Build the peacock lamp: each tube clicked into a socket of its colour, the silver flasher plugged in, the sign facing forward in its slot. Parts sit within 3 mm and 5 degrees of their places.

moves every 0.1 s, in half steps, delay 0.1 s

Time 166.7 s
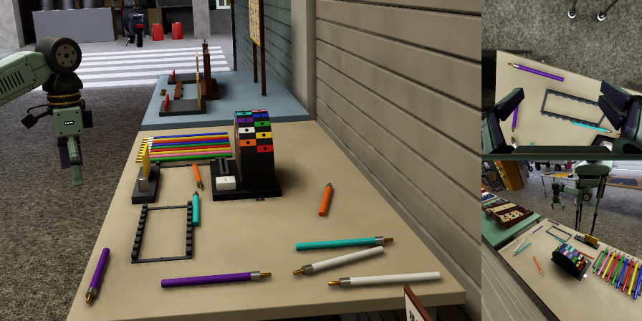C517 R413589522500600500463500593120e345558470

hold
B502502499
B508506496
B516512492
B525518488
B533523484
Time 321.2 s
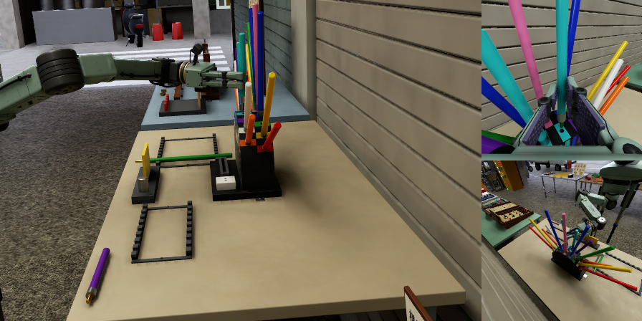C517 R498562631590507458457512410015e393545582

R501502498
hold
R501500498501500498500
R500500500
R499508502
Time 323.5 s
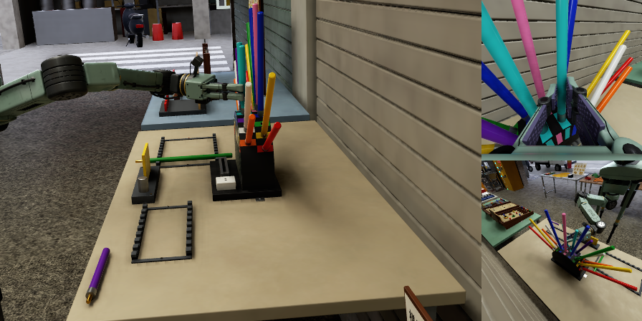C517 R497569632591506458458512410016e395549582

hold
R497500501
R482498508
R462498518501500503500
R436508537501498515500
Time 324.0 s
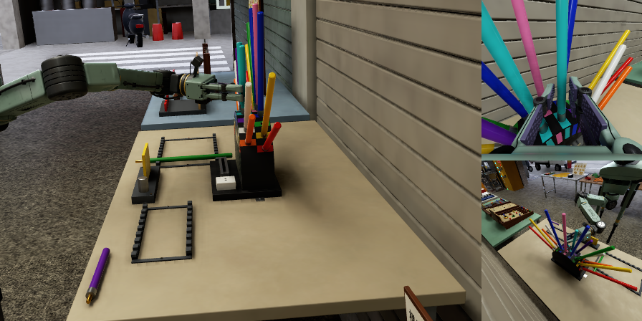C517 R496570633591506458458512410026e395548582

R417520553500496530496
R410538568501492549500
R409552576502488566500
R412562579503484573500
R413568582505482574500
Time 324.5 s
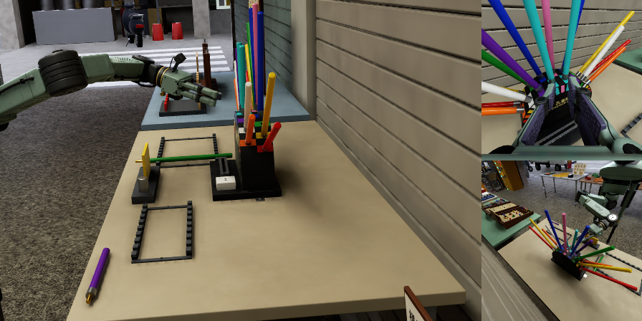C517 R476577647586536464461500408022e395546584

R413574584505480574500
R415578582506478572500
R417582579510476572500
R420586575512474572500e527550531
R426592571516472574500e522540529
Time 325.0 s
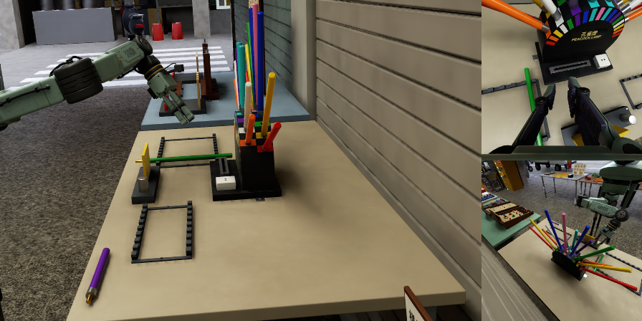C517 R454595667552583480484487402022e401553592

R434592566517474570500e520550526
R448588551518480557500
R464580536515488541500
R481558519509494522500
R494534506504498508500
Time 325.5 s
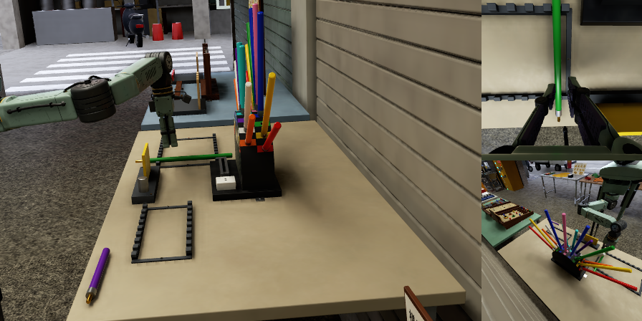C517 R439618682504600499508498400022e406567598

R498516499
hold
hold
hold
R499510502
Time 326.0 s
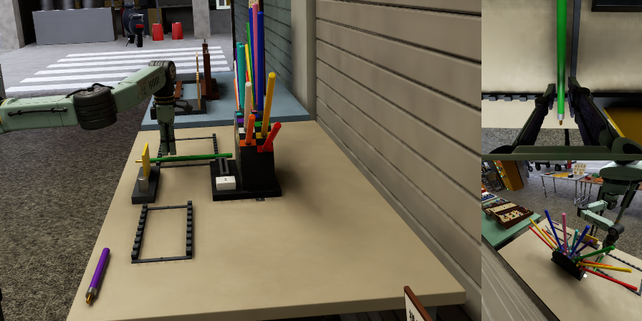C517 R438623682500600500509500400022e407570598

R499522504
R499532502
R502536501
R500526500499502502500
R500514500500502500478
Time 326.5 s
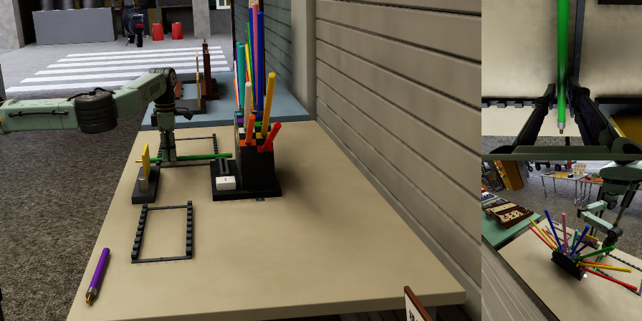C517 R438629683500600500509500400022e407573598

R500504500500500500500
hold
hold
hold
hold
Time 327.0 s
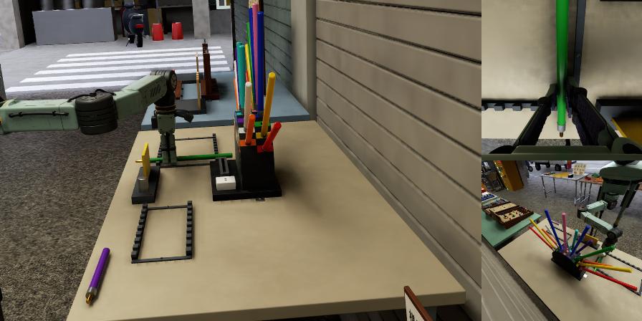C517 R438630683500600500508500400015e407574598

R500496500
R500482500
R501460498499500497500
R501428485500502489500
R500402470502504477500
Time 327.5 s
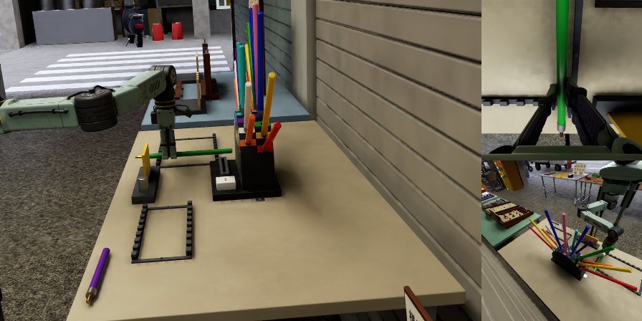C517 R438625683501600500508500400015e407572598

R506388449505512462500
R511392434507520451500e456440422
R523396425510528448500
R532398418512532449500
R541404415512530453500
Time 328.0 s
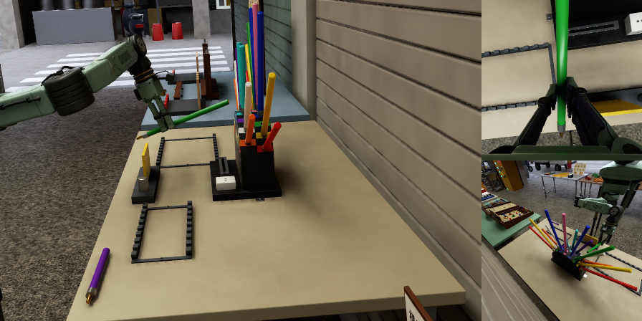C517 R441597667539592502492506400015e397556581

R548410413514528456500
R558416410513528458500
R564420410512526460500
R570428410509524463500
R578434411506524466500
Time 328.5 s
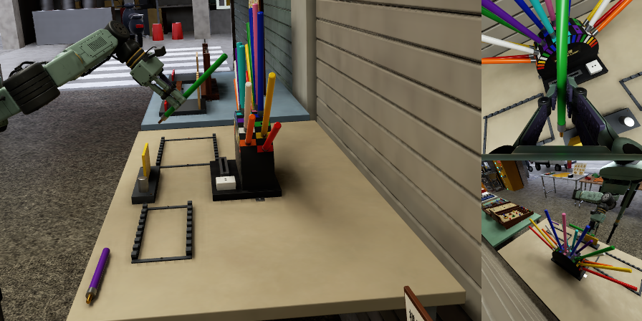C517 R455574644571571498474524406015e382550564

R587442410505524468500
R593448412505524468500
R601458415503522467500
R606466419501524468500
R610476423499524468500
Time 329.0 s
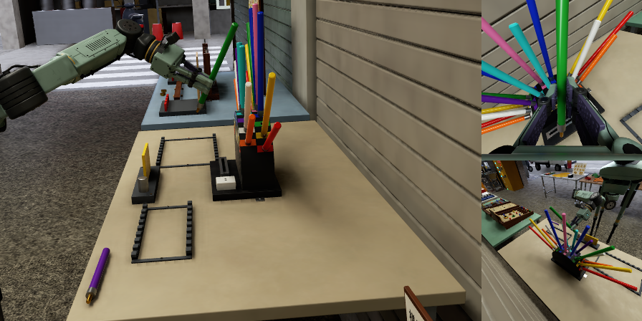C517 R479560621586549484463536414015e377552558

R612488430499522468500
R618502436500522470500
R611516451500518477500
R582528474499512485500
R548532496498506493500
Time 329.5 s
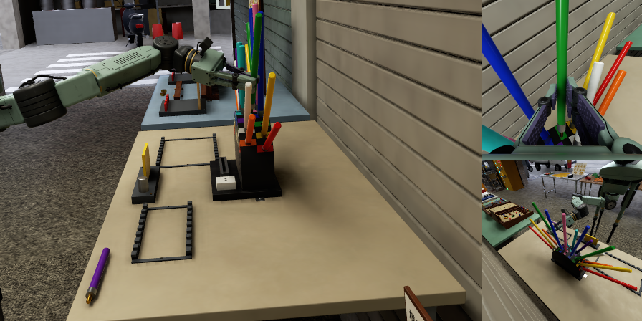C517 R507559604590528467457546422015e385559564

R518528509
R505522515
R501514509
R501506504
hold
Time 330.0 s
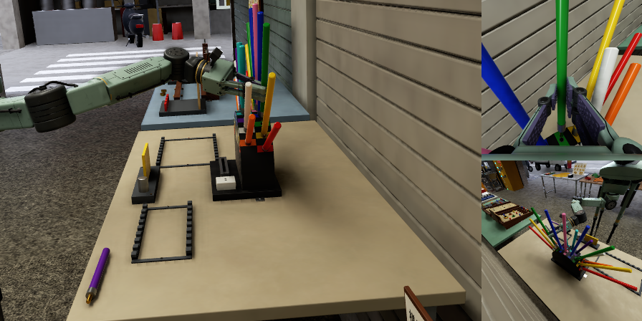C517 R511565606590526465457546422015e389563567

hold
R498508506
R497514509
R499516510e504496506
R499514510e504498506
R500518513
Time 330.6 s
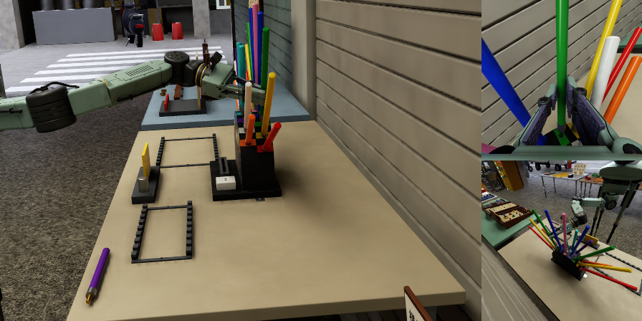C517 R511567607590526465457546422015e390564568

R500526517501500503500
R499536525502498505500
R498536529502496507500
R500518513501496503500
R501500498500500500500
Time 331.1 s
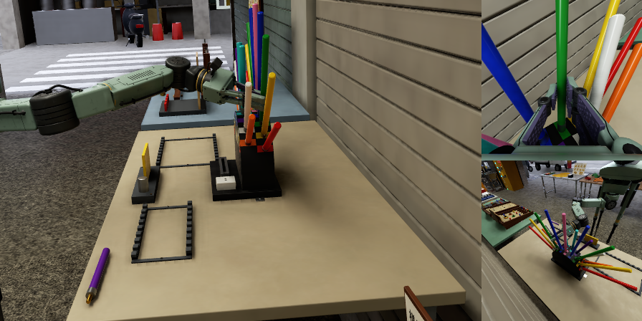C517 R511571610590526465456546423015e391566569

R500496494
hold
hold
hold
R499494497
hold
hold
R500496500
R499500502500500500511
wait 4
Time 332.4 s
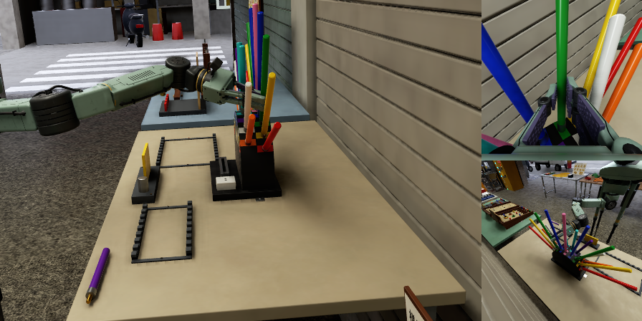C517 R511571610590526465457546422015e391566569

hold
hold
hold
R497500501
R483496507
